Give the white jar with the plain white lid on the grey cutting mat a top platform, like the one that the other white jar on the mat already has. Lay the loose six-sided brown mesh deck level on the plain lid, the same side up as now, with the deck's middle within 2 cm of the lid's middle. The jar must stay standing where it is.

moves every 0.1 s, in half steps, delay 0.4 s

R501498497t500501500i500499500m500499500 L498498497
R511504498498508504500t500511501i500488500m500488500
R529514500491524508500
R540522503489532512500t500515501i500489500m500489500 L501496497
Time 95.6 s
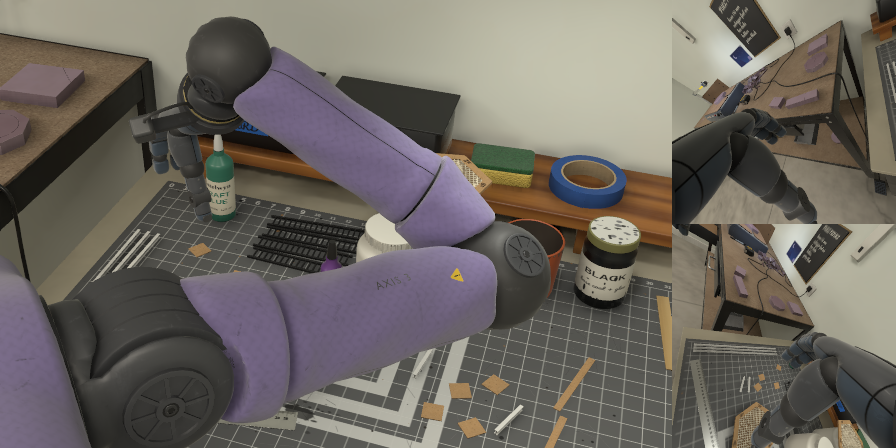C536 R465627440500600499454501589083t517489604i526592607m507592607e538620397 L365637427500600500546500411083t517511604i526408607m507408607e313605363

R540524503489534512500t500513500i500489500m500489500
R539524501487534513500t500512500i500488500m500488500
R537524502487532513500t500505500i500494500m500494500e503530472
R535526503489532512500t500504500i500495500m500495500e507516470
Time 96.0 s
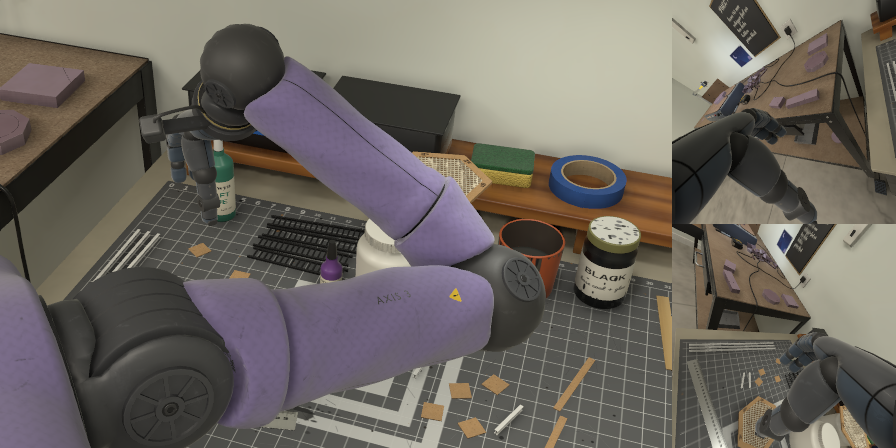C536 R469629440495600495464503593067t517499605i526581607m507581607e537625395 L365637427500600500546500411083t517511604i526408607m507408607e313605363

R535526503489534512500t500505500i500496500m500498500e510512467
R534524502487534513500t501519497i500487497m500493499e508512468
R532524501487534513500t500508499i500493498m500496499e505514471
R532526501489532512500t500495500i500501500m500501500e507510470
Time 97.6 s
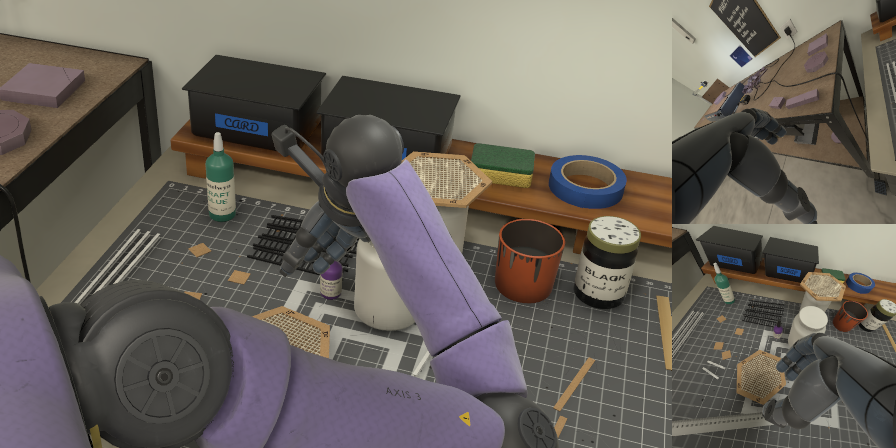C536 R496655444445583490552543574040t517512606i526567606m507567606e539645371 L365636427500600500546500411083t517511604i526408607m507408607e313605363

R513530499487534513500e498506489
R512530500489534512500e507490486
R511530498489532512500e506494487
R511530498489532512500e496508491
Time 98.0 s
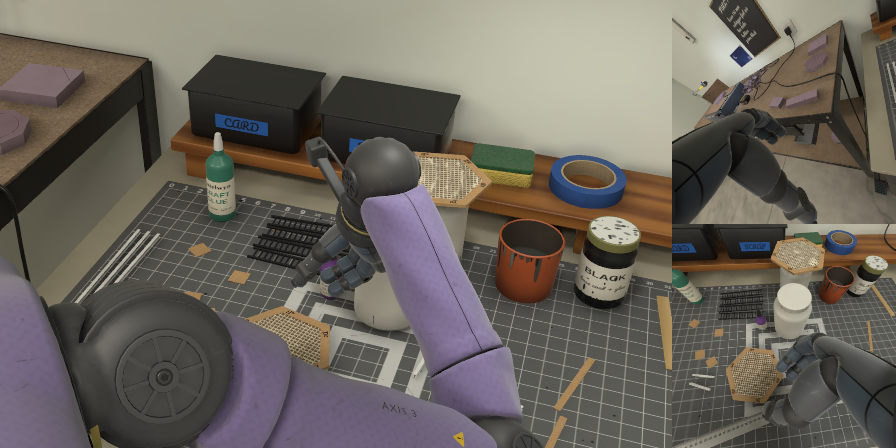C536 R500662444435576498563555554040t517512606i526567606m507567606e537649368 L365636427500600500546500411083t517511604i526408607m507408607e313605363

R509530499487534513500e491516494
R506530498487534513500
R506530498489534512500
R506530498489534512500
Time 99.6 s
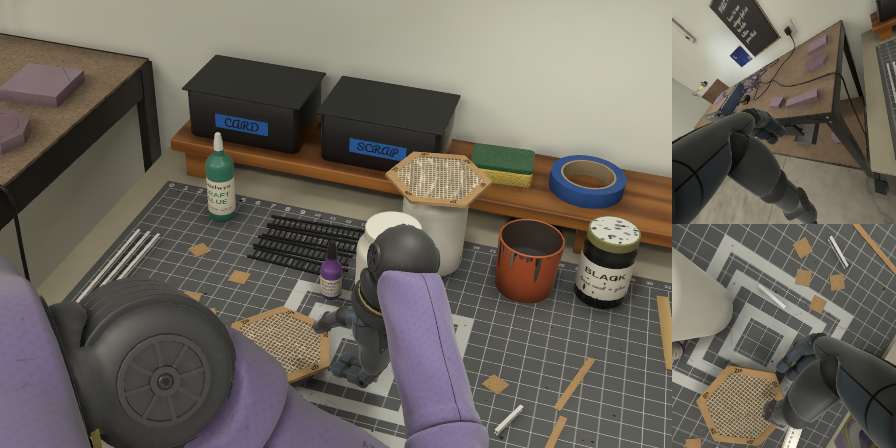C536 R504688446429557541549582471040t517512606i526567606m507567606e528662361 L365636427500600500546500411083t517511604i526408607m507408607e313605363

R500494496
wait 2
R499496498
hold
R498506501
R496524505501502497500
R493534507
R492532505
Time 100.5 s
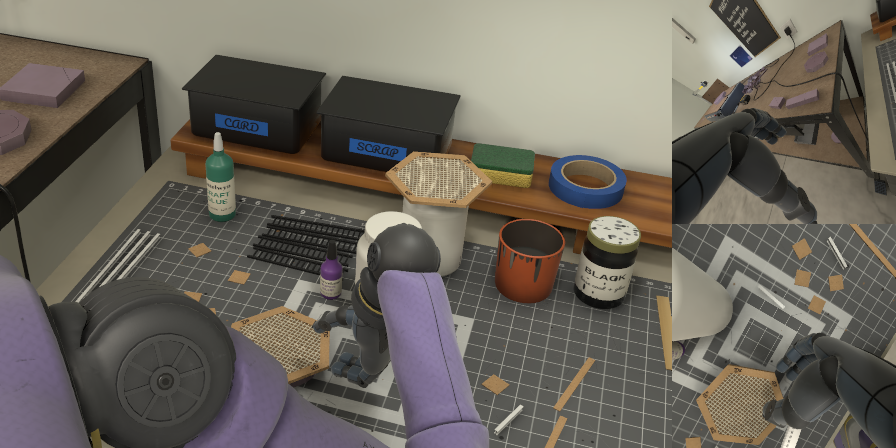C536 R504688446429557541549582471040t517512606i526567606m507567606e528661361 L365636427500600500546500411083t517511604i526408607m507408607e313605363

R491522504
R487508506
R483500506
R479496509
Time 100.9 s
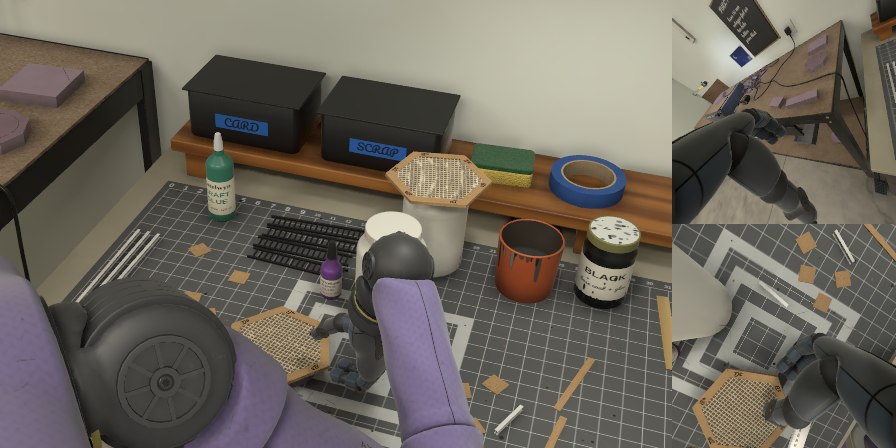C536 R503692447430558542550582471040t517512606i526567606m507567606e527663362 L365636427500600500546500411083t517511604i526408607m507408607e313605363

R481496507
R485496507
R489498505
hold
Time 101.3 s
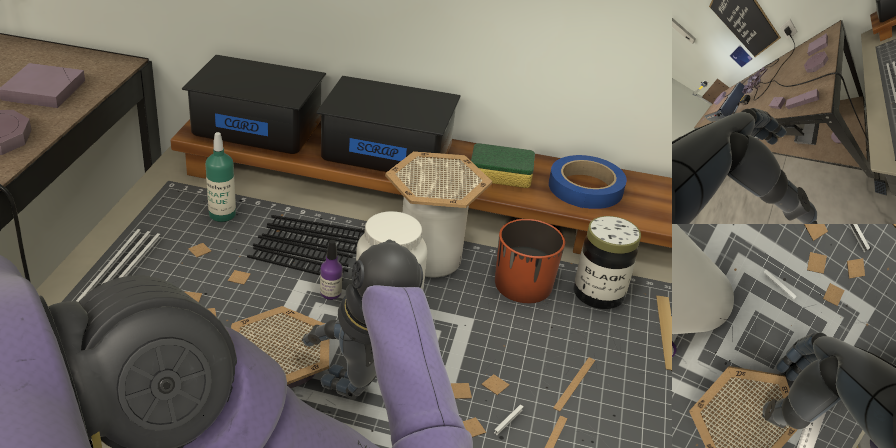C536 R501696449430558542550582471040t517512606i526567606m507567606e526664363 L365636427500600500546500411083t517511604i526408607m507408607e313605363

hold
hold
R500492496503498505500t500506500i500495500m500495500
R501490494505498508500
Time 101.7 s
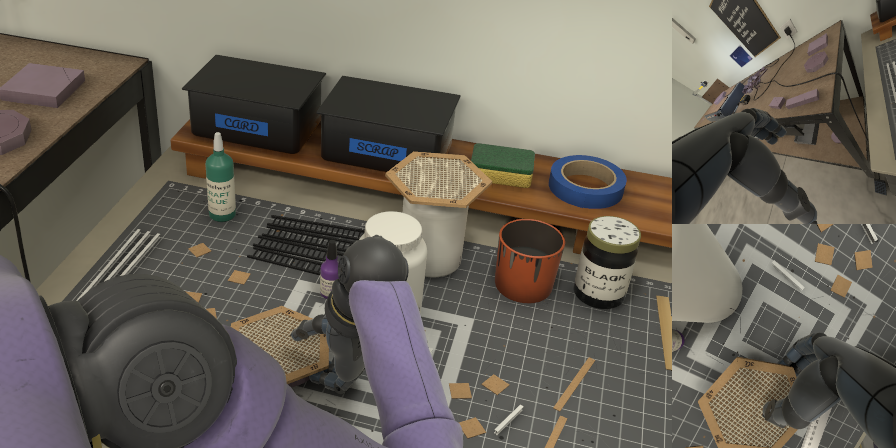C536 R497696451430558542550582471040t517512606i526567606m507567606e525664366 L365636427500600500546500411083t517511604i526408607m507408607e313605363

R503490493505500508500i500495500m500495500
R504490495504500509500t500505500i500495500m500495500
R502490496505500508500i500495500m500495500
R502492496504500507500t500504500i500495500m500495500
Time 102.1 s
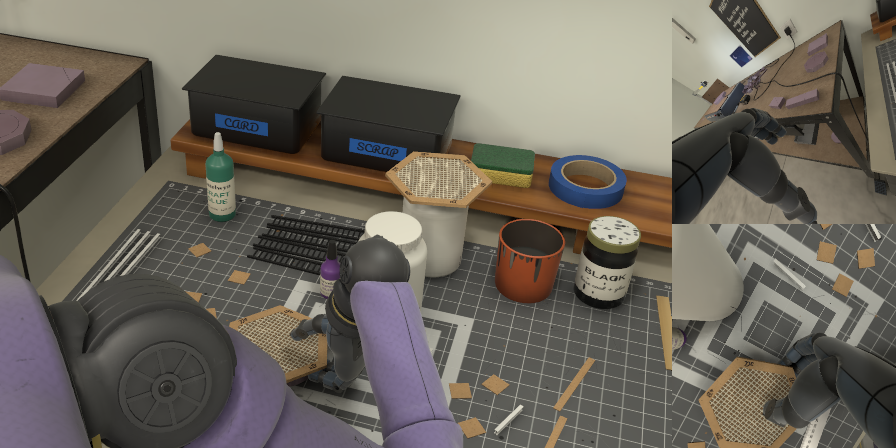C536 R497695451428556542548583472035t517515606i526565606m507565606e525665365 L365636427500600500546500411083t517511604i526408607m507408607e313605363

R502490496504500507500t500504500i500495500m500495500
R502490496505500508500t500505500i500495500m500495500e501498494
R501492494505500508500i500495500m500495500
R502492496504500507500t500505500i500495500m500495500
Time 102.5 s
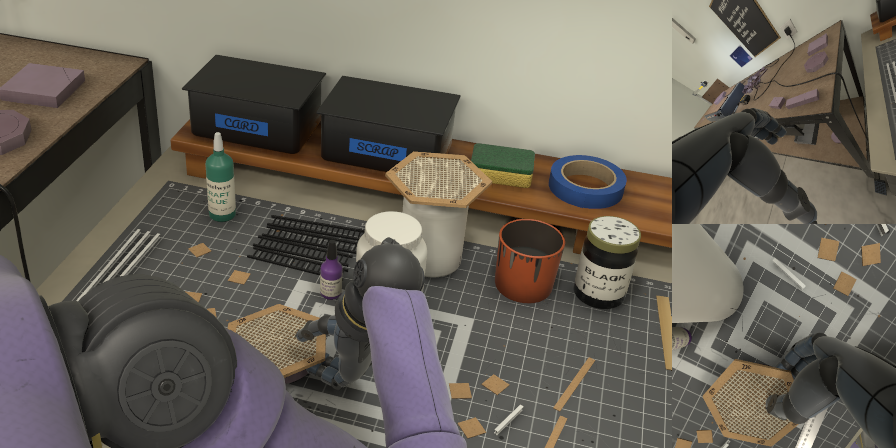C536 R498694450425549544543587475024t517520606i526559607m507559607e524666363 L365636427500600500546500411083t517511604i526408607m507408607e313605363

R501492497504500507500t500505500i500495500m500495500
R501490497505500508500t500505500i500495500m500495500
R501492497505500508500t500505500i500495500m500495500
R501492497505500508500t500505500i500495500m500495500
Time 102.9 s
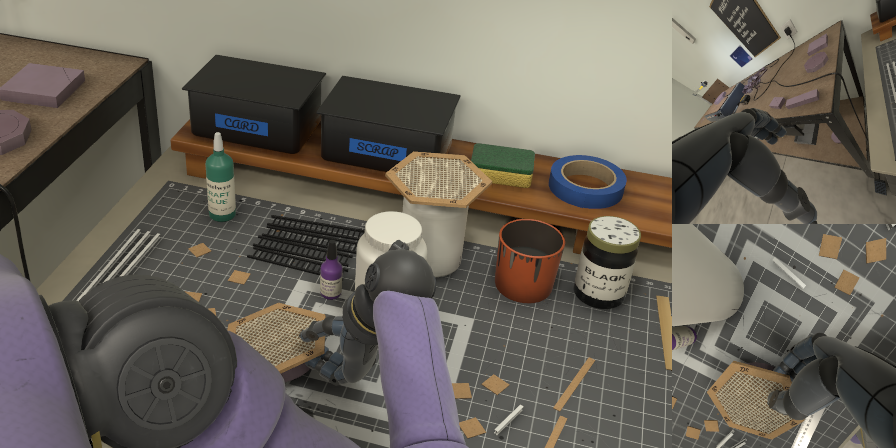C536 R498692450422543546537590478013t517525606i526553607m507553607e524666361 L365636427500600500546500411083t517511604i526408607m507408607e313604363

R501492497504500507500t500501500i500499500m500499500
R500490496504500507500t500508497i500495497m500498498
R500482496505500508500t501516494i500491495m500495497
R500472496507500510500t502520491i500487493m500493496
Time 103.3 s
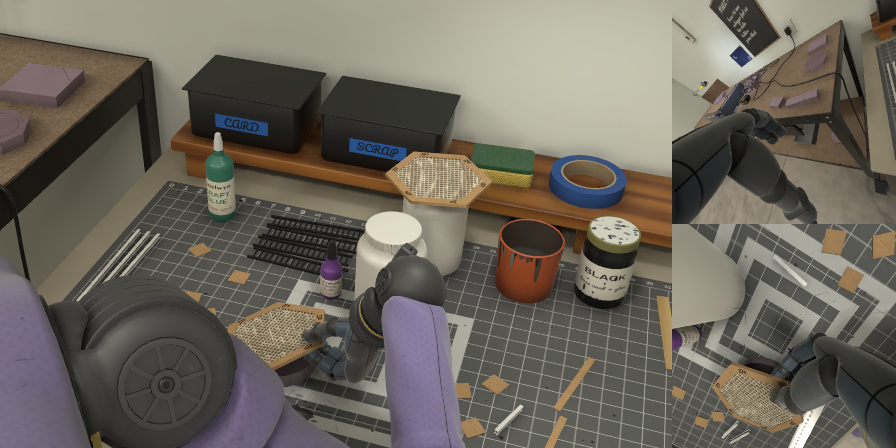C536 R499691450420537547532593482002t517530606i526548607m507548607e523667359 L365636427500600500546500411083t517511604i526408607m507408607e313605363

R501460497508502512500t502519492
R501454494511502517500t502519492i500487493m500493497
R502450492514502522500
R504448488515502526500
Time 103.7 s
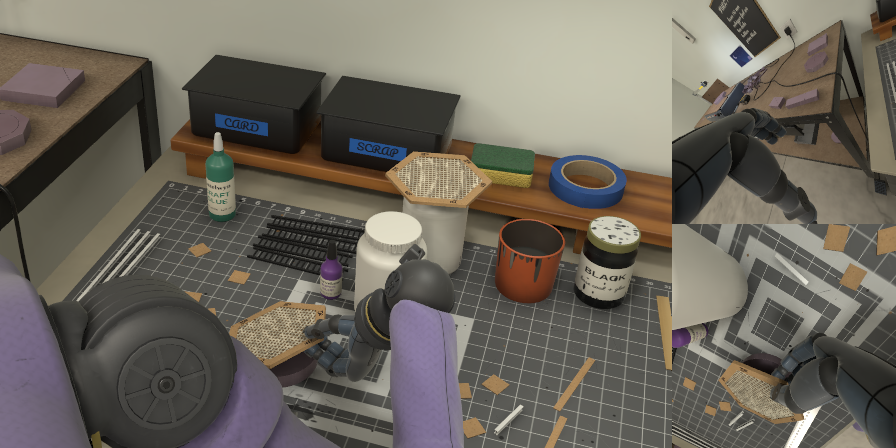C536 R499688450418530548526595485000t517532606i526547606m507547606e522668358 L365636427500600500546500411083t517511604i526408607m507408607e313605363

R506454487516504528500
R506466487516504525500
R503480491510502515500
R500492496
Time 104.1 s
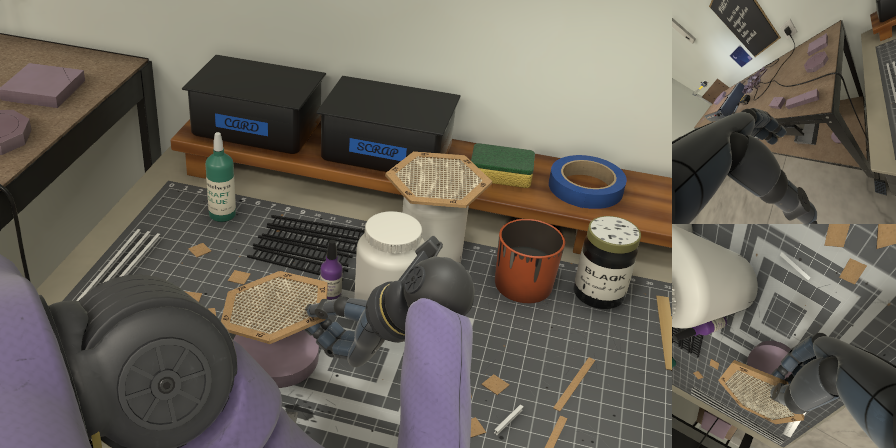C536 R499678449415514552512599493000t517532605i526547606m507547606e520669356 L365636427500600500546500411083t517511604i526408607m507408607e313605363

hold
hold
hold
hold
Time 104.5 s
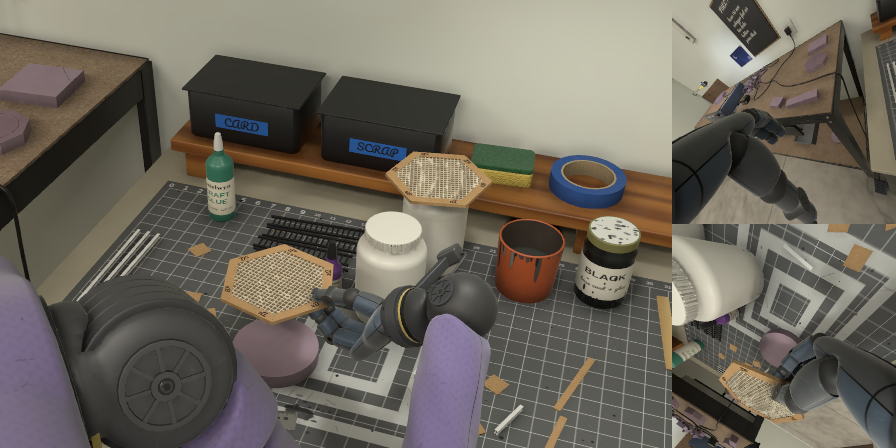C536 R500672447416497554497600502000t517532605i526547606m507547606e517672353 L365636427500600500546500411083t517511604i526408607m507408607e313605363

hold
R498498497
hold
hold
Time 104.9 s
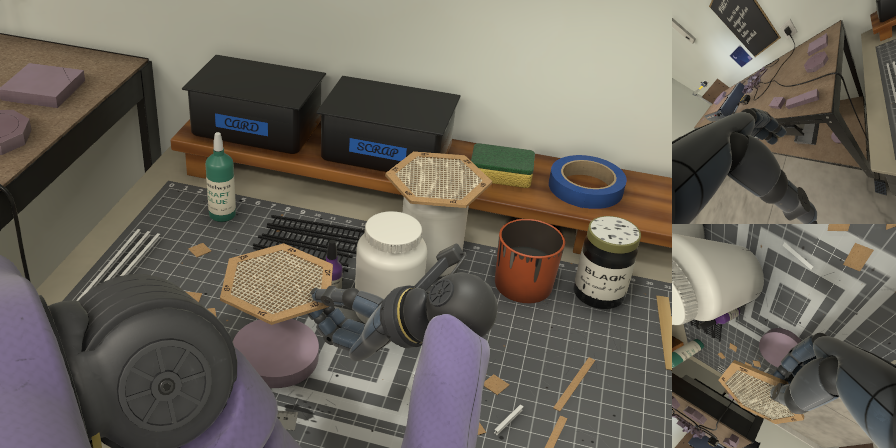C536 R500672447416497554497600501000t517532605i526547606m507547606e517672353 L365636427500600500546500411083t517511604i526408607m507408607e313605363

hold
R510476505
R523456514
R540452524
R552458533
R565468541502502499500
R575478547
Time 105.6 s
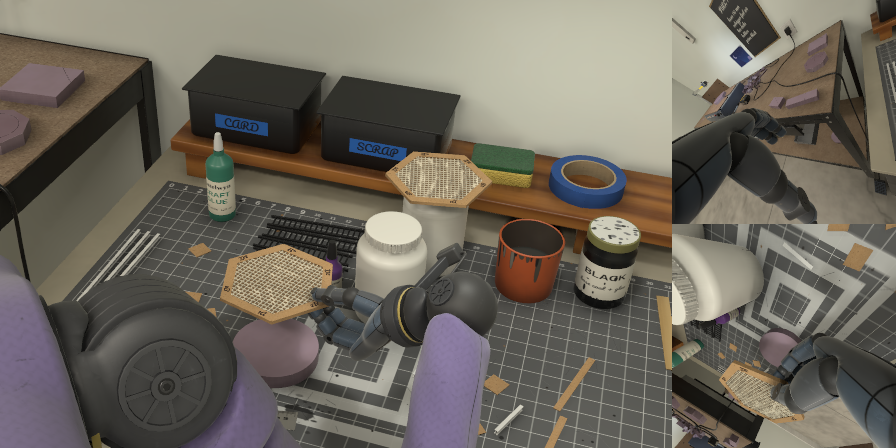C536 R501670448416497554497600501000t517532605i526547606m507547606e517671354 L365636427500600500546500411083t517511604i526408607m507408607e313605363

R578490550
R574498548
R561506539
R548512531499502498500
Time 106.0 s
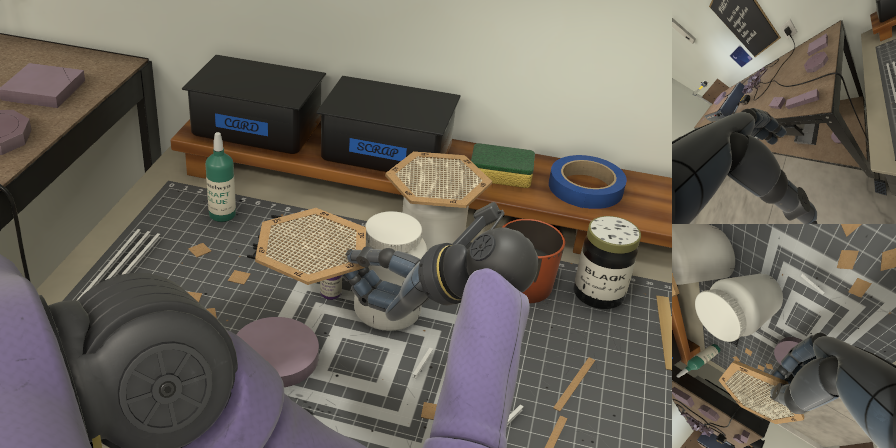C536 R512662455416497554497600502000t517532605i526547606m507547606e525665364 L365636427500600500546500411083t517511604i526408607m507408607e313605363

R535514520
R523516514
R512514507
R503512501
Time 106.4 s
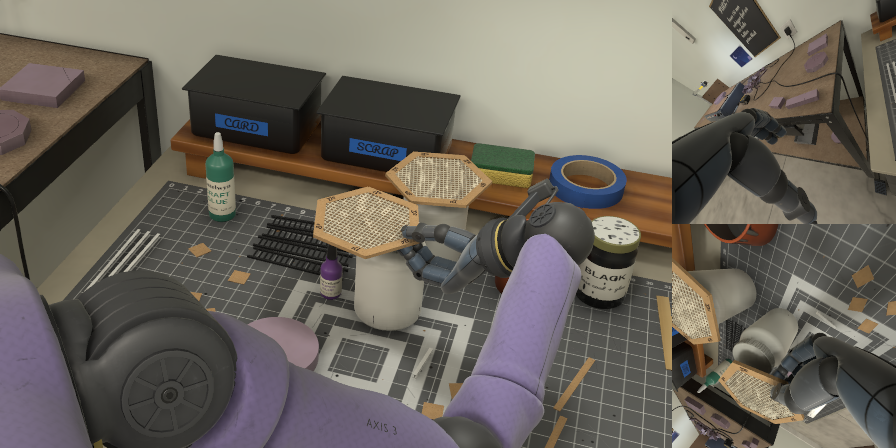C536 R528662466416497554497600502000t517532605i526547606m507547606e530656376 L365636427500600500546500411083t517511604i526408607m507408607e313605363

R500508496
R500506496
hold
hold
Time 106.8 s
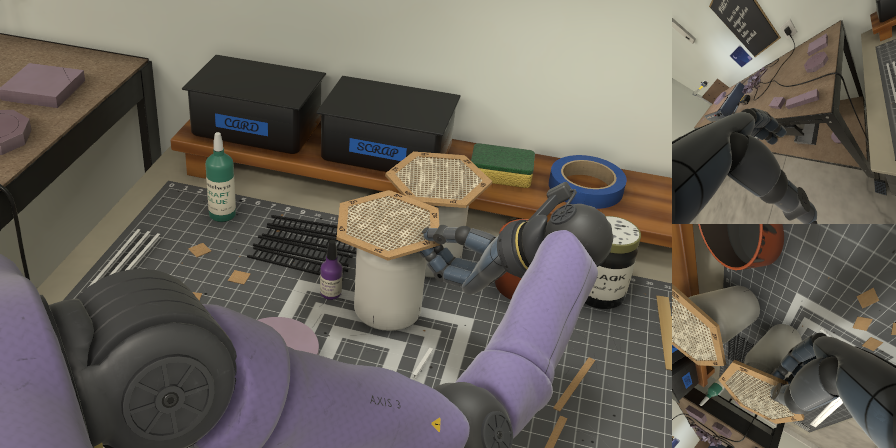C536 R534666470416498555498600501000t517532605i526547606m507547606e531652381 L365636427500600500546500411083t517511604i526408607m507408607e313605363

hold
R498498497t501510497i500493497m500496499
R498500497t500501500i500499500m500499500
Rt500498500i500502500m500502500
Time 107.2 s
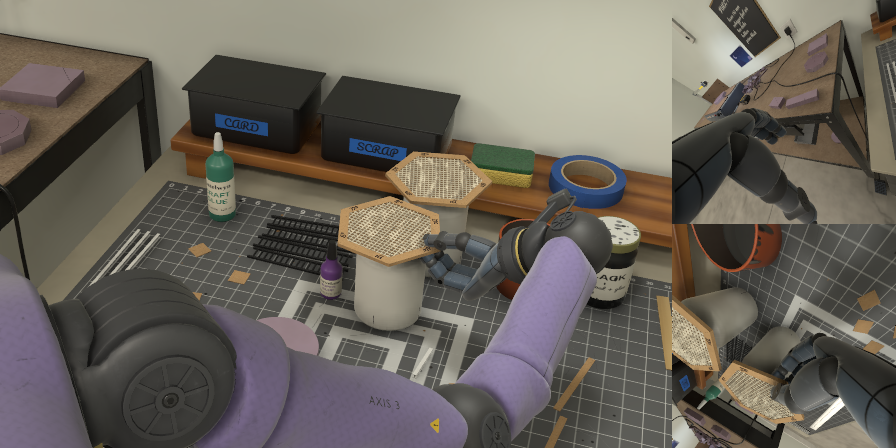C536 R535668470416498555498600501000t517532605i526547606m507547606e531652381 L365636427500600500546500411083t517511604i526408607m507408607e313605363

R502498496t500496500i500504500m500504500
R506498494t500490499i500512499m500512499
R510496489t500476499i500523500m500523500
R516492480t500474500i500527500m500526500
R522488471t500481500m500519500
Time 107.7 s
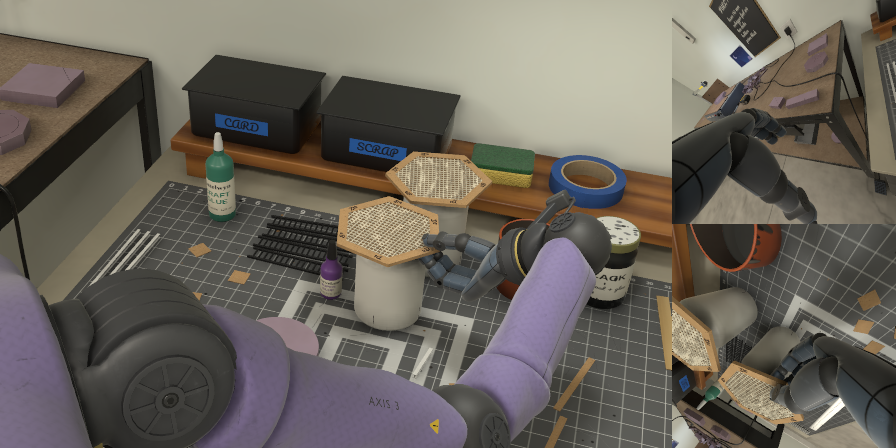C536 R534669470416498555498600501002t517530606i526548607m507548607e531653381 L365636427500600500546500411083t517511604i526408607m507408607e313605363

R528488458t500491500
R530486447
R528484437
R528480432
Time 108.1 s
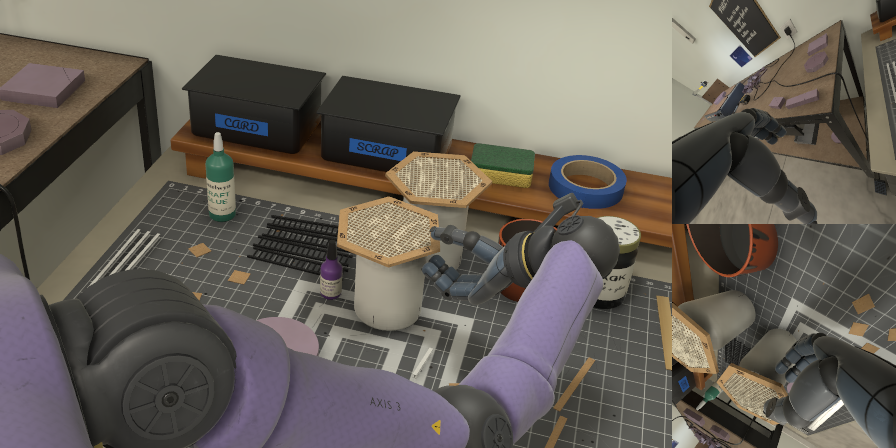C536 R537669468416498555498600501043t517510606i526569607m507569607e532652380 L365636427500600500546500411083t517511604i526408607m507408607e313605363

R523480433
R518480439e513492451
R512486452e515488457
R508488468e512486471
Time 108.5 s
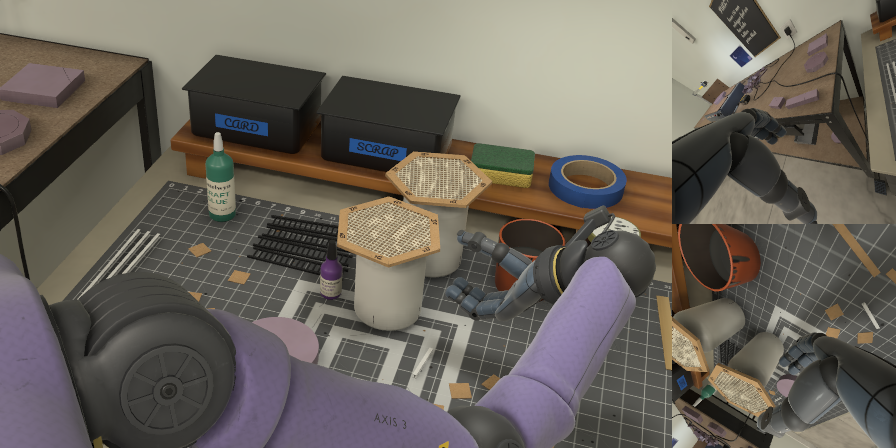C536 R543666457417498555498600501062t517501606i526578606m507578606e534653373 L365636427500600500546500411083t517511604i526408607m507408607e313605363

R504492483
hold
hold
hold
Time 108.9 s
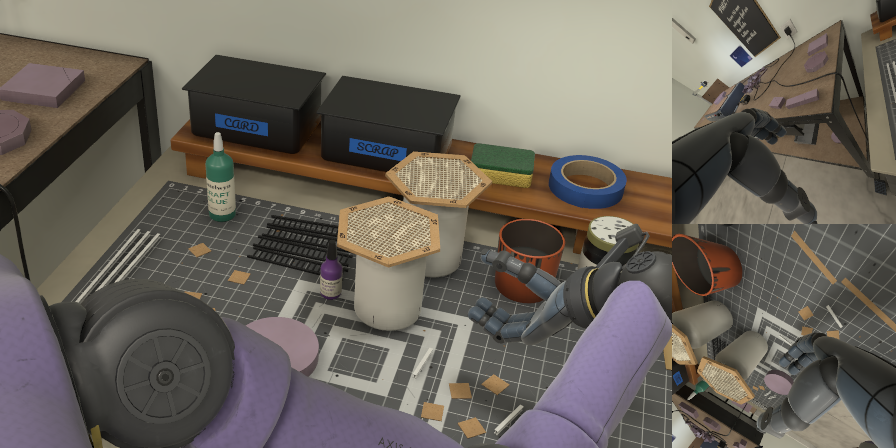C536 R548663444417498555499600501062t517501606i526579606m507579606e536652362 L365636427500600500546500411083t517511604i526408607m507408607e313605363

hold
hold
hold
hold
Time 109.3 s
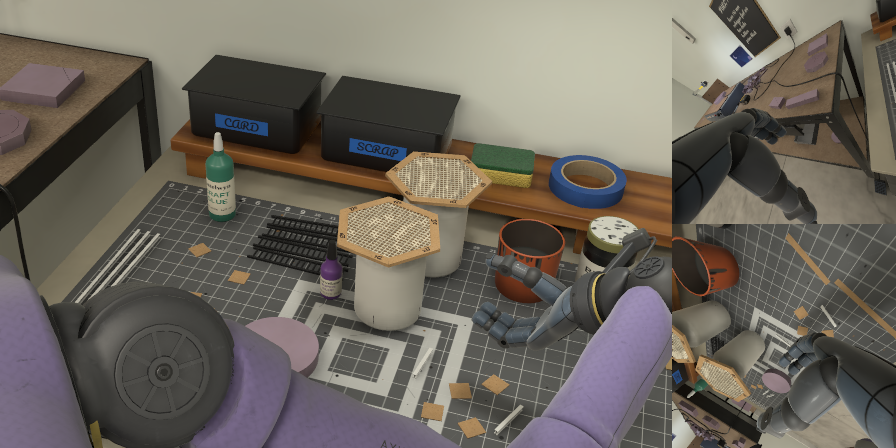C536 R548662443416498555498600501062t517501606i526579606m507579606e537651360 L365636427500600500546500411083t517511604i526408607m507408607e313605363

hold
hold
hold
hold
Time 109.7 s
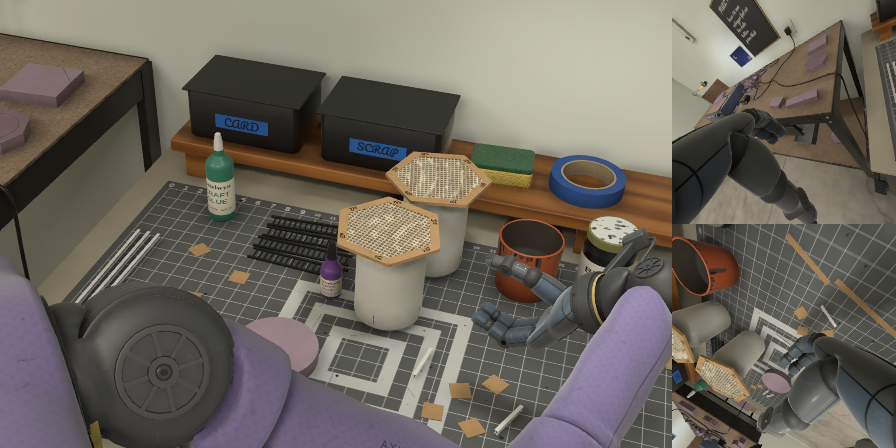C536 R548662443416498555498600501062t517501606i526579606m507579606e537651360 L365636427500600500546500411083t517511604i526408607m507408607e313605363

hold
hold
hold
hold
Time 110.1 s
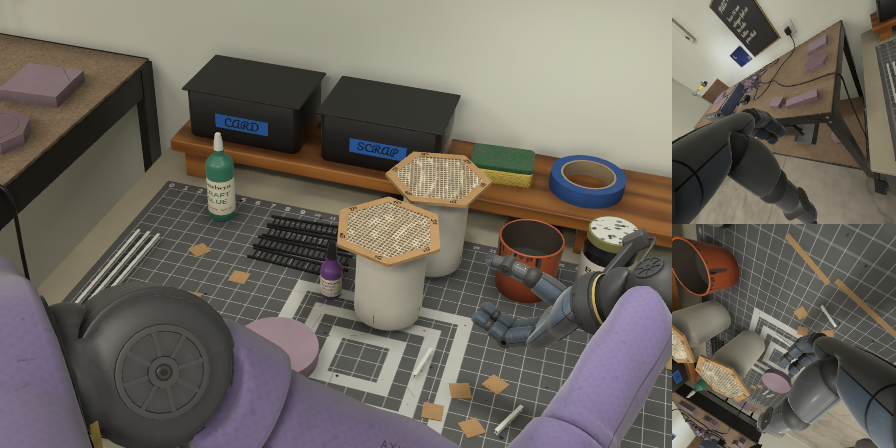C536 R548662443416498555498600501062t517501606i526579606m507579606e537651360 L365636427500600500546500411083t517511604i526408607m507408607e313605363

done
